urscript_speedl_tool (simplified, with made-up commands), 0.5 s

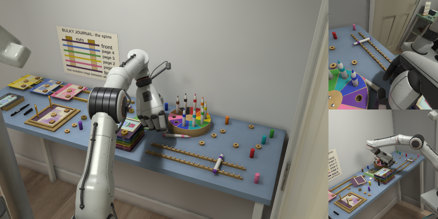R 2 761 1117, 32 94 13, 7 12 -99, 12, tips 24 43 155, 25 91 156, 9 62 106, -14 57 94, -30 56 85. Base. Camera 811, 0 52 86, 100 0 0

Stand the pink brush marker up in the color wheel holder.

speedl(in_tool([-0.003, 0.002, 0.009, -0.03, -0.04, 0.00]), a=5)
rq_move(233)
set_thumb([0.000, 0.000, 0.000])
set_index([0.000, 0.000, 0.000])
set_middle([0.000, 0.000, 0.000])
set_ring([0.000, 0.000, 0.000])
set_little([0.000, 0.000, 0.000])
set_base([0.000, 0.000, 0.000])
